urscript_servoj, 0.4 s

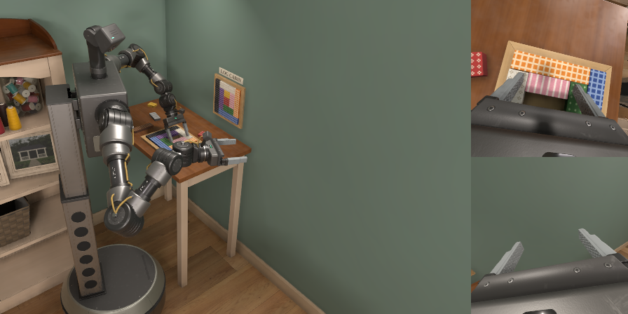R joints -20 60 49 143 -44 -37 -83, 469 -483 423, 100 -5 -7, -5 -100 -3, 110. L joints 83 59 -121 110 -26 -2 -118, 459 286 44, 18 -49 -85, -94 -34 0, 98. Torso joints 843. Base. Camera -68 -1647 1224, 35 76 -54, 93 -37 7
servoj([-0.3480, 1.0509, 0.8607, 2.4959, -0.7727, -0.6434, -1.4437]) # right
rq_move(0) # right
servoj([1.4440, 1.0299, -2.1206, 1.9164, -0.4573, -0.0331, -2.0523]) # left
rq_move(28) # left
set_torso([0.843])
set_base([0.000, 0.000, 0.0000])

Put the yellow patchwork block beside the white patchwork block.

servoj([-0.3463, 1.0503, 0.8556, 2.4979, -0.7707, -0.6474, -1.4458]) # right
servoj([1.5361, 1.2237, -2.1285, 1.9978, -0.5123, -0.1013, -1.8940]) # left
rq_move(41) # left
set_torso([0.844])
